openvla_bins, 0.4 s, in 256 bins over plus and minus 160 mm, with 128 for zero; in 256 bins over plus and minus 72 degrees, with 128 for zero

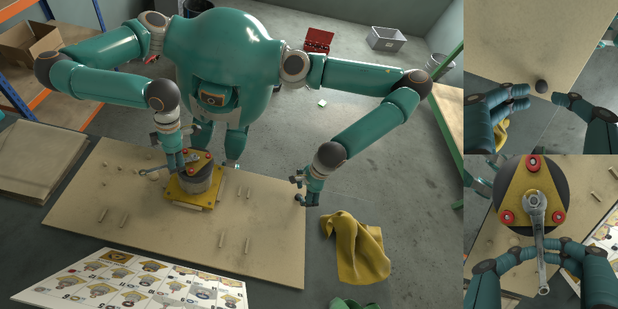R -168 29 682, -9 67 74, 42 70 -58, 7, tips 0 -13 130, 12 11 131, -12 11 131. L 239 135 818, -11 57 81, -14 -82 55, 28, tips 0 23 129, 12 -23 131, -12 -22 130. Base. Camera 766, 12 -58 -81

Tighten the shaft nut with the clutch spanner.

124 118 135 125 142 148 0 128 128 128 128 128 128 128 128 128 128 128 128 128 128 128 59 128 128 128 128 128 128 128 128 128 128 128 128
